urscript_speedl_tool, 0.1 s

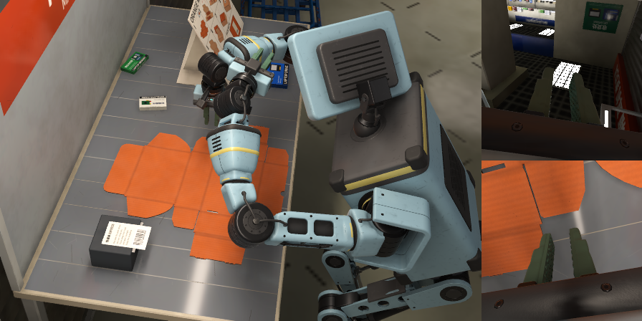R -14 1346 1529, 0 100 0, -99 0 16, 20. L 123 1005 1414, 41 -6 91, -90 -16 40, 20. Base. Camera 2213, 4 70 71, 100 -6 0

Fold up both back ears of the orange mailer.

speedl(in_tool([0.000, 0.000, 0.000, 0.00, 0.00, 0.00]), a=5) # right
rq_move(208) # right
speedl(in_tool([-0.153, 0.193, -0.083, -0.78, -0.97, -1.27]), a=5) # left
rq_move(208) # left
set_base([0.000, 0.000, 0.00])
